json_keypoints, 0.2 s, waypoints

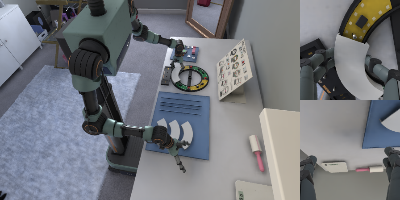R 470 -290 137, 55 0 -83, 0 100 0, 126, tips 0 -75 146, 12 74 147, -12 74 147. L 344 509 37, -2 -3 -100, 89 -45 -1, 51, tips 0 35 145, 12 -34 147, -12 -33 147. Base. Camera 447 -710 1121, -19 61 -77, 98 20 -8
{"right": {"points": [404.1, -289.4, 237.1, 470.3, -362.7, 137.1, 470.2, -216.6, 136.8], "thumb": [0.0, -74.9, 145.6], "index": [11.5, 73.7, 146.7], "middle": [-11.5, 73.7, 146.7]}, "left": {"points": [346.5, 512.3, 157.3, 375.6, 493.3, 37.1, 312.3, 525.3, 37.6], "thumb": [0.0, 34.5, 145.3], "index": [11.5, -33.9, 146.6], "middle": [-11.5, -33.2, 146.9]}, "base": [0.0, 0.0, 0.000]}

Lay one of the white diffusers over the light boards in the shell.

{"right": {"points": [404.2, -289.2, 237.5, 470.0, -361.8, 136.9, 470.2, -215.7, 137.7], "index": [11.5, 73.6, 146.8], "middle": [-11.5, 73.6, 146.8]}, "left": {"points": [345.7, 511.8, 146.9, 369.3, 496.3, 26.9, 318.8, 521.8, 27.0], "thumb": [0.0, 13.6, 140.3], "index": [11.5, -17.4, 143.6], "middle": [-11.5, -16.6, 143.6]}}
